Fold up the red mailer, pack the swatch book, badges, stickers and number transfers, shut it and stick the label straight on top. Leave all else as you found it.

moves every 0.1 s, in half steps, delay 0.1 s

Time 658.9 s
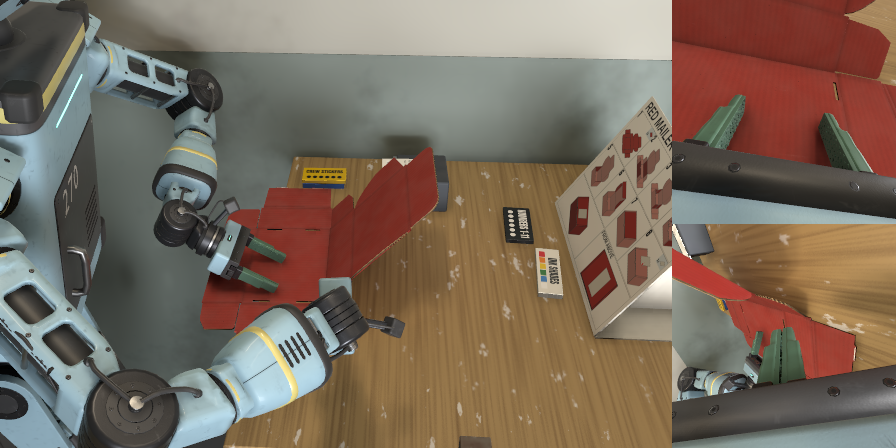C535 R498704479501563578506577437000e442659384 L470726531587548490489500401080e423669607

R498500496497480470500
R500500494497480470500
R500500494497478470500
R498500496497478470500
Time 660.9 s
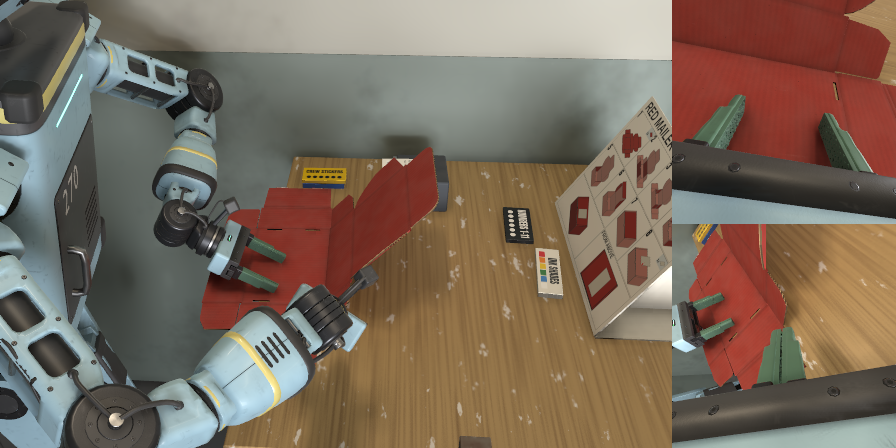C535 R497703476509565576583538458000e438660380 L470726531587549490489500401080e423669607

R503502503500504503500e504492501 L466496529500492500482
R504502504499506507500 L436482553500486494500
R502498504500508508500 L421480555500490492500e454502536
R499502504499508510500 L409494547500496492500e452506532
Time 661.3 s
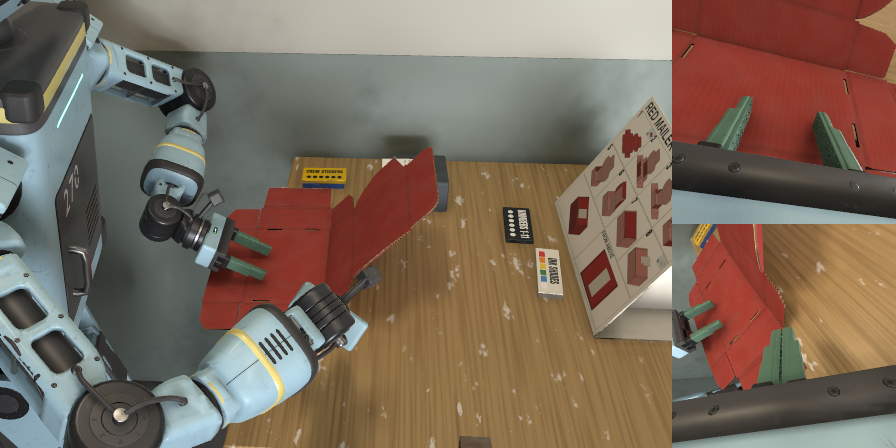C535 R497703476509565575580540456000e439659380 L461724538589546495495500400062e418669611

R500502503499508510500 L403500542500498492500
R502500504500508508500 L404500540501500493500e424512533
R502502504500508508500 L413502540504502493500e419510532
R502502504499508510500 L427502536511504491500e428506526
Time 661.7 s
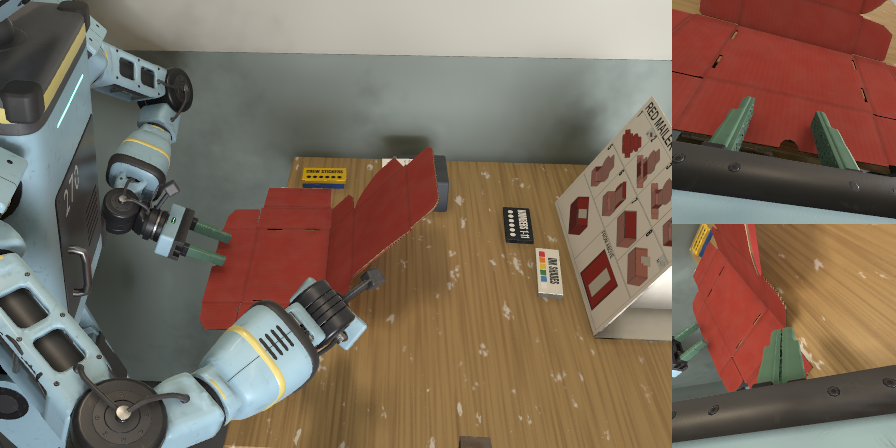C535 R497703477509566575574546451000e439659381 L441723547591541496495501400062e405671619

R502502504499506510500 L454502523521508495500e457502515
R503500503500506508500 L481502515530510497500e485498505
R501504501499508510500 L493504510532512497500e489500503
R502502504499508510500 L498502509535512497500e483500504
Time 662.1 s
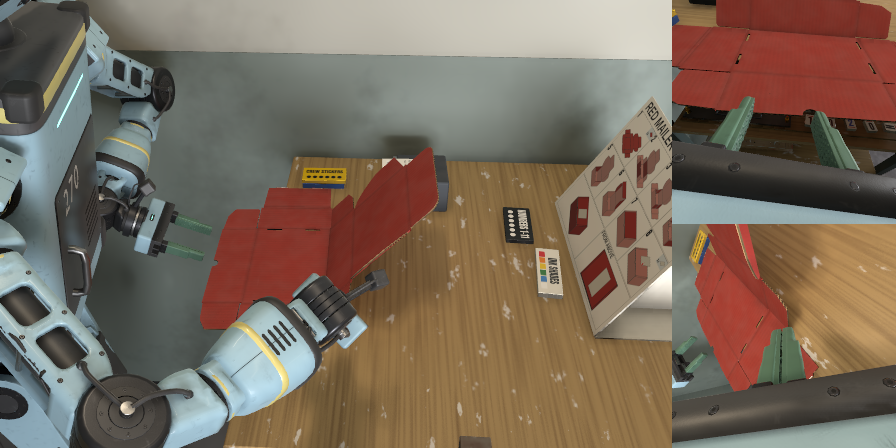C535 R498703478508567574568551447000e440659382 L432724552593537497489518402062e395671623

R500502506500508508500 L498502509534512498500
R502500504500508508500 L499502507532512497500
R500504503499508510500 L499504507534512498500
R502500504499508510500 L502502507534512498500
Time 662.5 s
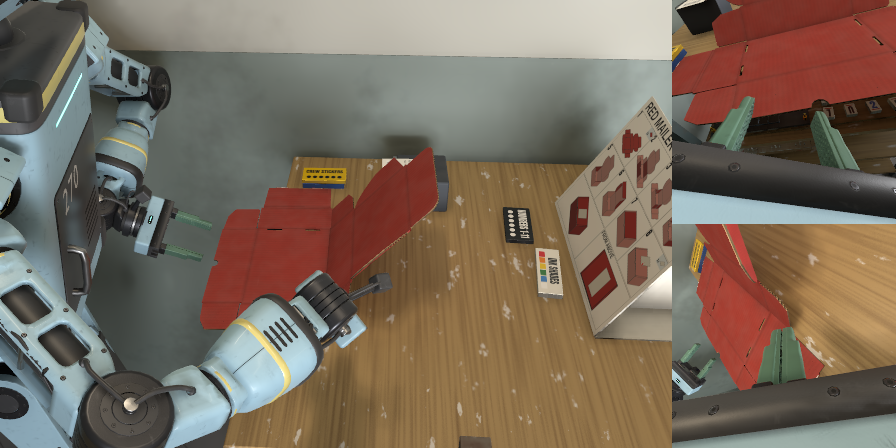C535 R498703479508567573561555443000e441658382 L432724554593536498481543412062e393671624

R502500504500506508500 L500500508532512497500
R502502504500506508500 L499500507532512497500e487498505
R502502504499508510500 L499502507534512498500
R503500503499508510500 L499502507534512498500
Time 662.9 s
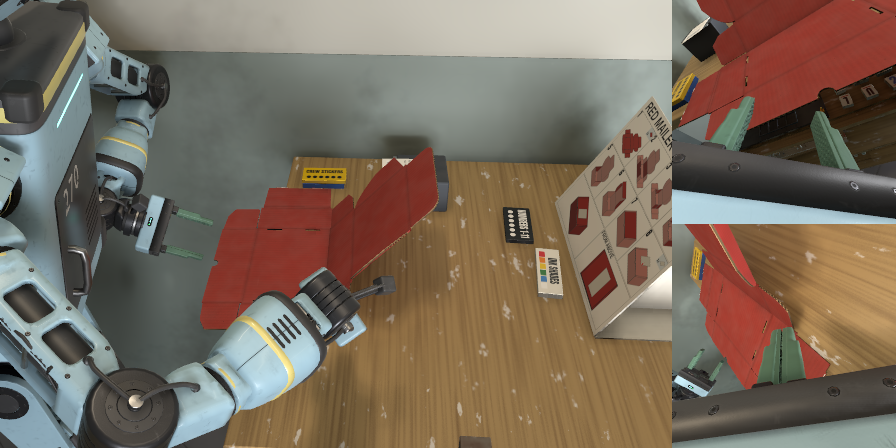C535 R498703480507568573553559440000e442658383 L432724555594535498475564428062e392670624

R501500501500508508500 L500502506534512498500
R500502503500508508500 L500502506532512497500
R502502504499508510500 L500500506532512497500
R502500504498506509500 L500500508534512498500
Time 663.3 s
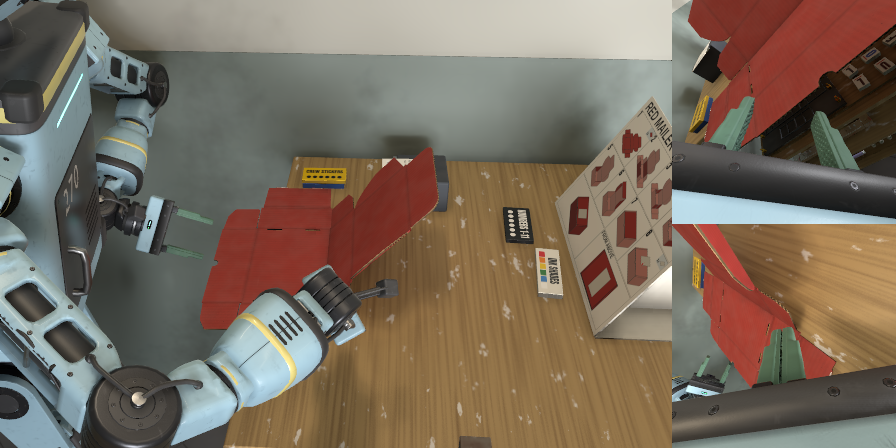C535 R499703480507569572545563436000e443658384 L432724557594533498470581449062e392670625

R502500504499506507500 L500502508534512498500
R502500504500508508500 L499502507532512497500e487498505
R502500504499508510500 L500502506534512496500
R502500504499508510500 L500502506534512498500
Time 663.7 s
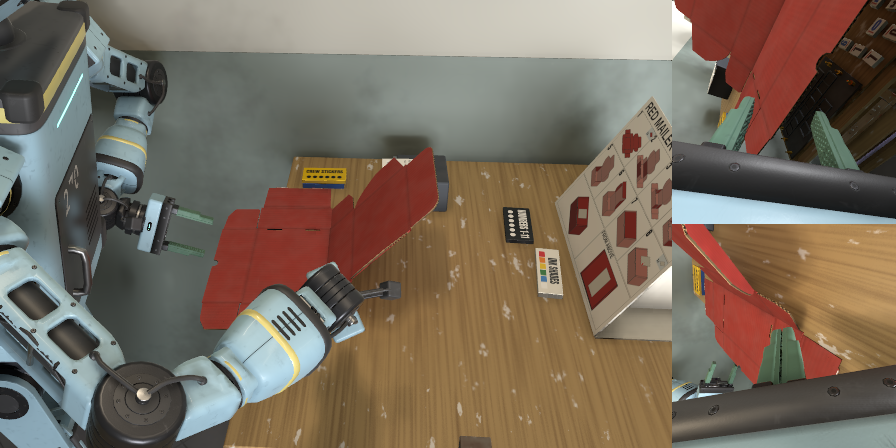C535 R499703481506570572537565434000e444658385 L432725558595532498468592475062e391669626

R502500504500508508500 L500500506534512498500
R500502503500506508500 L505502507531512498500
R500500503500504506500 L531510504518508501500
L560516503506502503500
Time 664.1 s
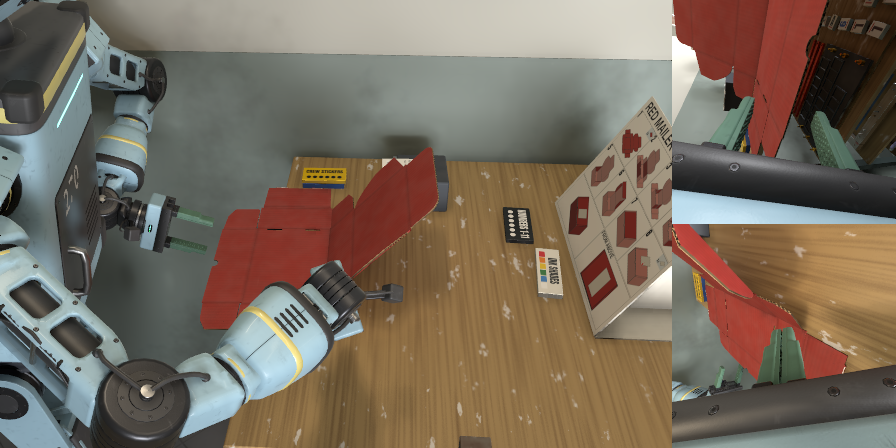C535 R499703482505570571529567432000e445658386 L433725560595532497468595501062e391668626

L572520504500500503500
L568520502499500504460e534494493
L543508501499500504460
L516496501500500503460
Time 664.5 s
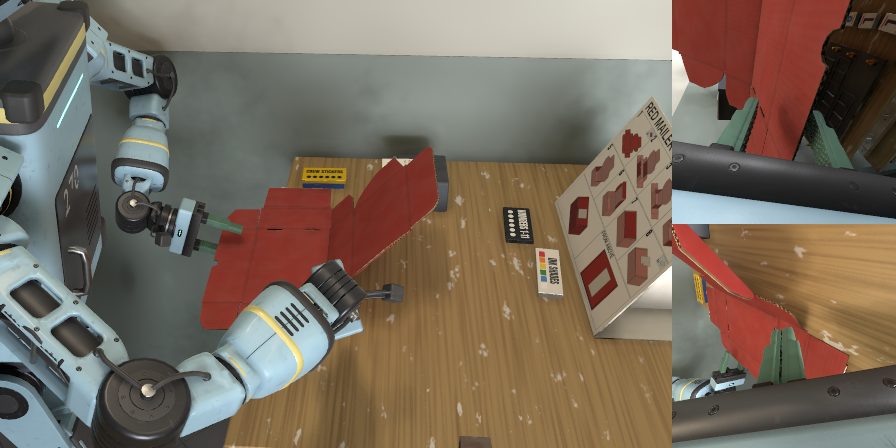C535 R499703482506570571529567432000e445658387 L448729560594533497467594501047e397666625

L503492500500500500460
L503492500500500500500
L504492501
L503492500
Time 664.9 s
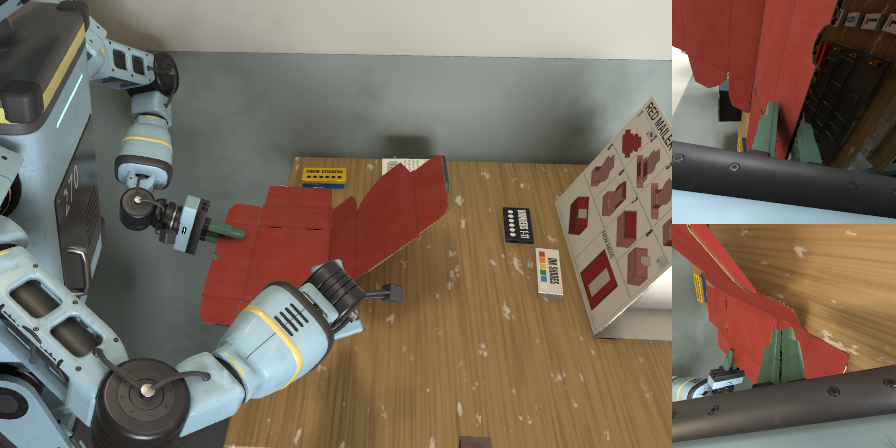C535 R499703482505570571529567432000e445658387 L449727560594534497466594501008e398665626

hold
R500500500 L500500500
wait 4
R500500497
hold
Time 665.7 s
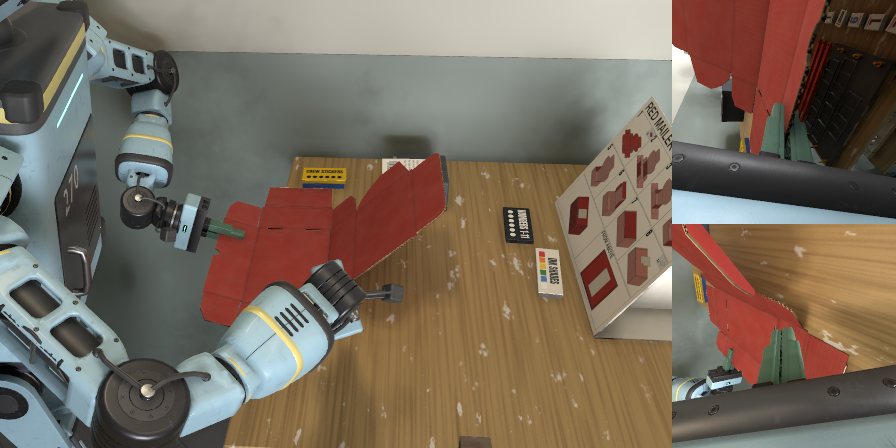C535 R499703482505570571529567432000e445658386 L449726560594533497467594501002e398665626

hold
hold
L503500500501500517500
L504498498502500534500
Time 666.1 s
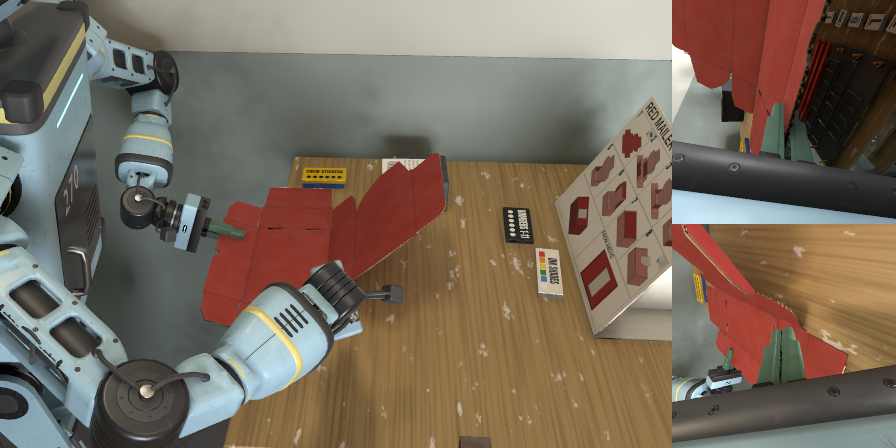C535 R499703482505570571529567432000e445658386 L449726560594534497466594502002e398665626

L504494498502500540500
L504496498502500540500
L504496498500500538500
L504496498500502538500e522464506
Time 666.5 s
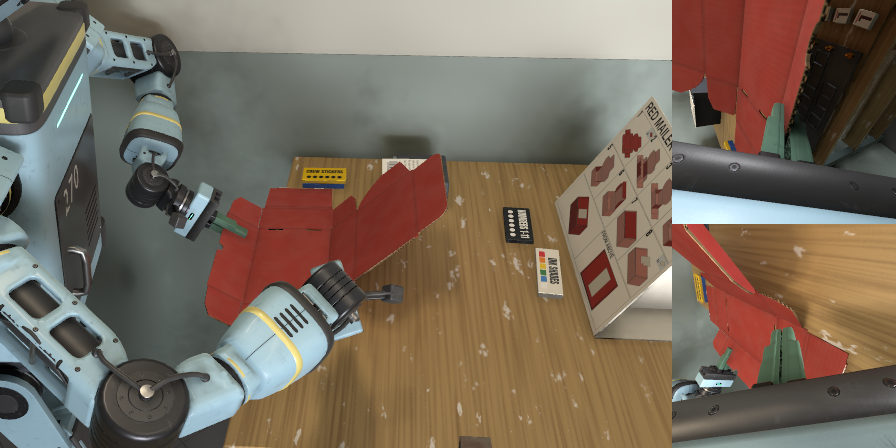C535 R499703482505570571529567432000e445658386 L450725560581558497442581503002e399658629

L506498497500502538500
L507498498502502540500
L506498500502500540500
L504500498503500538500
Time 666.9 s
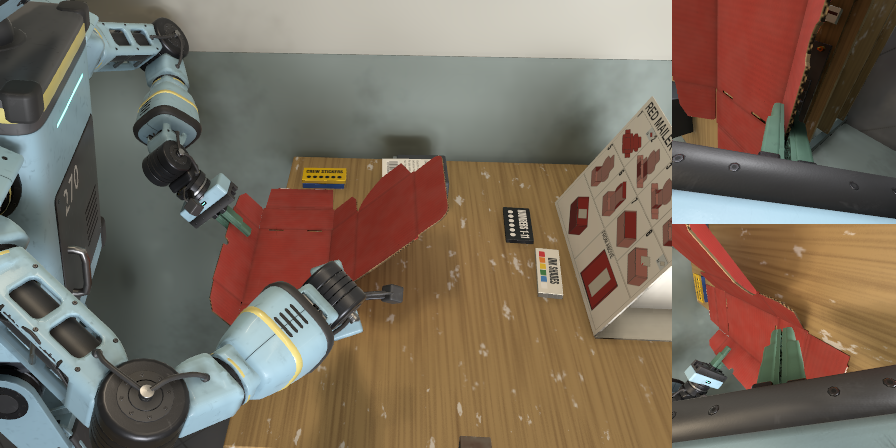C535 R499703482505570571529567432000e445658386 L452724559562578497422562504002e403651631

L506500497503500538500
L506502500503502538500
L507502498503502538500e540472485
L506502500503500538500
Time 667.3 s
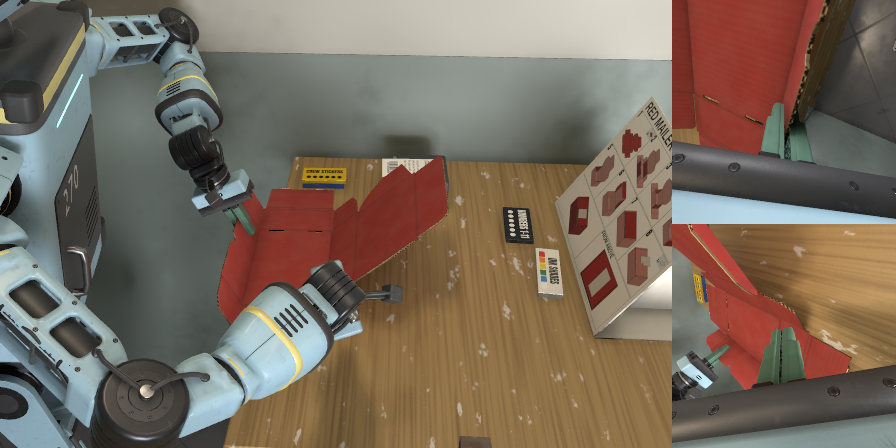C535 R499703482505570571529567432000e445658386 L453722559539592498408539506002e410645629

L506504497503500538500
L507504498503500538500
L507506498503500538500
L507506498503500538500
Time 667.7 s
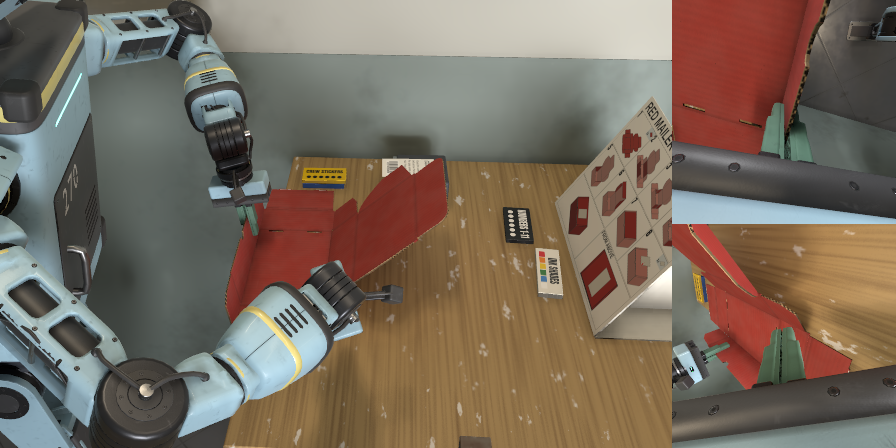C535 R499703482505570571529567432000e444658386 L455722558512599500401512506002e418640626

L507508498505500537500
L507508498503502535500
L507508498503502535500
L507508498505500537500e542504463
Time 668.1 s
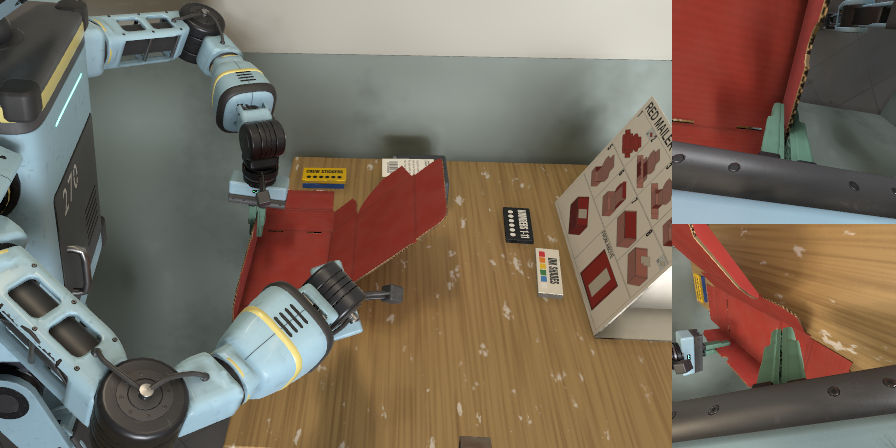C535 R499703482505570571529567432000e444658386 L457722558484599501402484507002e427639620

L507510498505500537500
L506510500503500535500
L504510501503500535500
L506510503503500535500
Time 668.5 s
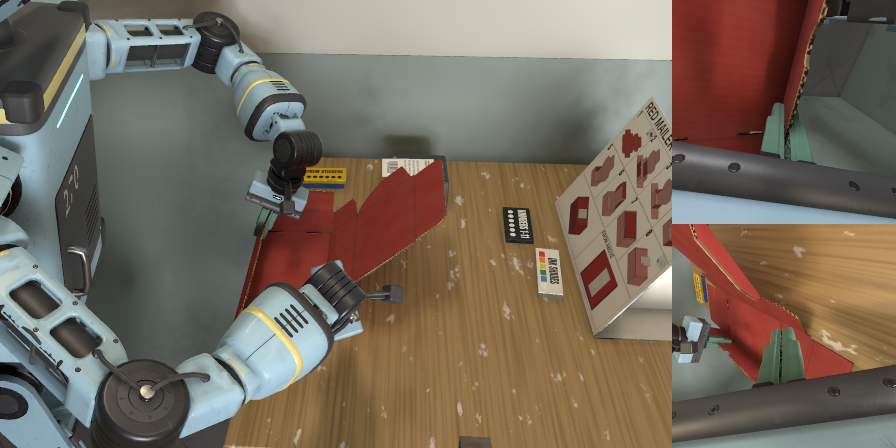C535 R499703482506570571529567432000e445658386 L458722557458591503410458507002e435641611

L506510503503500535500
L504510501503500532500
L501508501504500520500
L499506501502502504500
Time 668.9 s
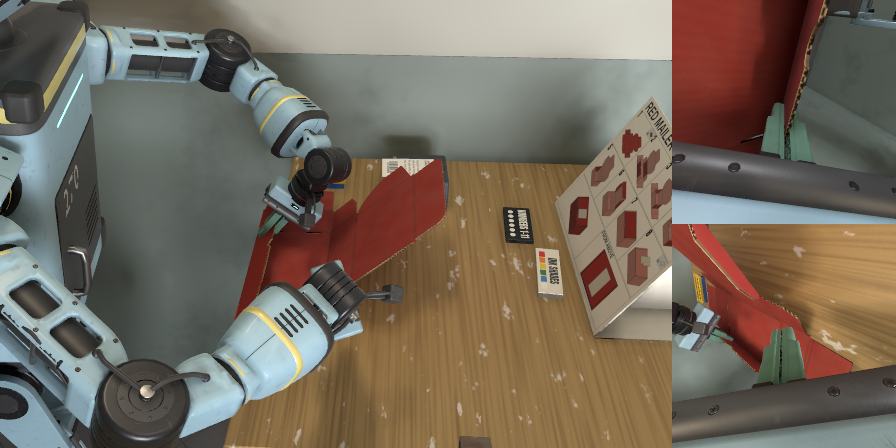C535 R499703482505570571529567432000e445658386 L460723557437577505423437506002e441646601

L496504502501502484500
L493502502500500470500e478476542
L492502503500500465500
L490502505498500463500
